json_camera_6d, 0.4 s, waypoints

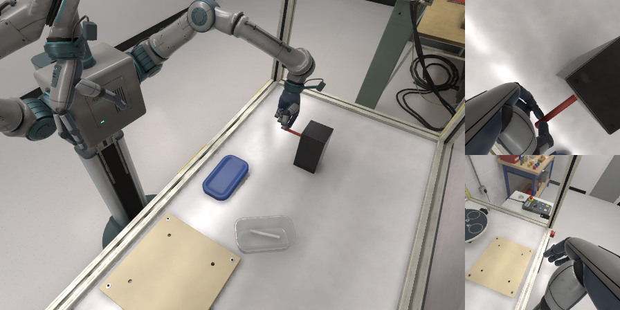R -266 -61 594, 45 57 69, -58 77 -26, 93, tips 15 -10 122, 21 103 119, 4 105 123, -13 105 119, -28 101 98. L 171 -82 986, -42 90 -5, -29 -18 -94, 0, tips 18 -37 104, 19 -57 104, 7 -33 73, -8 -29 66, -17 -31 58. Camera 1715, 2 -66 -75
{"right": {"position": [-0.266, -0.061, 0.594], "rotation": [0.681, 0.279, -0.677, -0.578, 0.772, -0.264], "gripper": 0.093, "thumb": [0.015, -0.010, 0.122], "index": [0.021, 0.103, 0.119], "middle": [0.004, 0.105, 0.123], "ring": [-0.013, 0.105, 0.119], "little": [-0.028, 0.101, 0.098]}, "left": {"position": [0.171, -0.082, 0.986], "rotation": [0.858, 0.385, -0.341, -0.290, -0.184, -0.939], "gripper": 0.000, "thumb": [0.018, -0.037, 0.104], "index": [0.019, -0.057, 0.104], "middle": [0.007, -0.033, 0.073], "ring": [-0.008, -0.029, 0.066], "little": [-0.017, -0.031, 0.058]}}

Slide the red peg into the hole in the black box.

{"right": {"position": [-0.266, -0.061, 0.594], "rotation": [0.681, 0.279, -0.677, -0.578, 0.772, -0.263], "gripper": 0.093, "thumb": [0.015, -0.010, 0.122], "index": [0.021, 0.103, 0.119], "middle": [0.004, 0.105, 0.123], "ring": [-0.013, 0.105, 0.119], "little": [-0.028, 0.101, 0.098]}, "left": {"position": [0.176, -0.079, 0.984], "rotation": [0.858, 0.383, -0.342, -0.291, -0.186, -0.939], "gripper": 0.001, "thumb": [0.018, -0.040, 0.102], "index": [0.020, -0.053, 0.102], "middle": [0.007, -0.032, 0.073], "ring": [-0.009, -0.029, 0.064], "little": [-0.016, -0.031, 0.060]}}
